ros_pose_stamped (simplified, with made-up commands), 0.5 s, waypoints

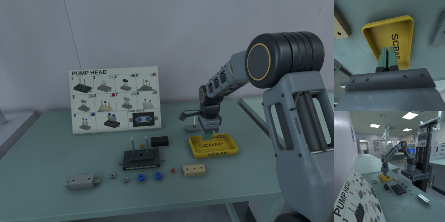R 533 72 68, 0 0 -100, 100 9 0, 3. Base. Camera -86 253 544, 87 -3 -49, -5 -100 -2
pose: {position: {x: 0.5330, y: 0.0718, z: 0.0676}, orientation: {x: 0.675, y: 0.738, z: 0.001, w: 0.001}}
gripper: {position: 0.0026}
base: {forward: 0.0000, left: 0.0000, turn_left: 0.000}

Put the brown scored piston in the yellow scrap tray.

pose: {position: {x: 0.5331, y: 0.0729, z: 0.0242}, orientation: {x: 0.674, y: 0.738, z: 0.001, w: 0.001}}
gripper: {position: 0.0000}
base: {forward: -0.0001, left: 0.0000, turn_left: -0.001}
